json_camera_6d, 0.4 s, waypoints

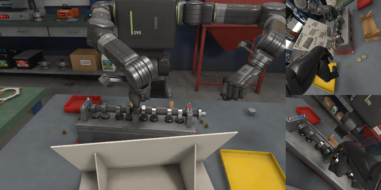R -25 55 747, 3 86 50, -7 -50 86, 5, tips 18 32 106, 19 60 109, 7 45 63, -10 43 55, -22 42 51. L 326 19 749, 2 87 50, 92 -22 33, 12, tips 17 -28 106, 17 -66 108, 6 -44 74, -10 -41 66, -21 -39 59. Base. Camera 582, -2 -86 -50
{"right": {"position": [-0.025, 0.055, 0.747], "rotation": [-0.997, 0.058, -0.044, -0.068, -0.498, 0.864], "gripper": 0.005, "thumb": [0.018, 0.032, 0.106], "index": [0.019, 0.060, 0.109], "middle": [0.007, 0.045, 0.063], "ring": [-0.010, 0.043, 0.055], "little": [-0.022, 0.042, 0.051]}, "left": {"position": [0.326, 0.019, 0.749], "rotation": [-0.390, -0.453, 0.802, 0.920, -0.215, 0.327], "gripper": 0.012, "thumb": [0.017, -0.028, 0.106], "index": [0.017, -0.066, 0.108], "middle": [0.006, -0.044, 0.074], "ring": [-0.010, -0.041, 0.066], "little": [-0.021, -0.039, 0.059]}, "base": [0.000, 0.000, 0.000]}

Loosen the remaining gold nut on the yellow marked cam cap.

{"right": {"position": [-0.026, 0.057, 0.744], "rotation": [-0.649, -0.365, 0.668, 0.760, -0.342, 0.553], "gripper": 0.010, "thumb": [0.018, 0.029, 0.106], "index": [0.018, 0.066, 0.108], "middle": [0.007, 0.043, 0.072], "ring": [-0.010, 0.041, 0.063], "little": [-0.022, 0.041, 0.055]}, "left": {"position": [0.326, 0.019, 0.749], "rotation": [-0.390, -0.453, 0.802, 0.920, -0.216, 0.326], "gripper": 0.011, "thumb": [0.017, -0.028, 0.107], "index": [0.017, -0.066, 0.108], "middle": [0.006, -0.044, 0.074], "ring": [-0.010, -0.041, 0.066], "little": [-0.020, -0.039, 0.059]}, "base": [0.000, 0.000, 0.000]}
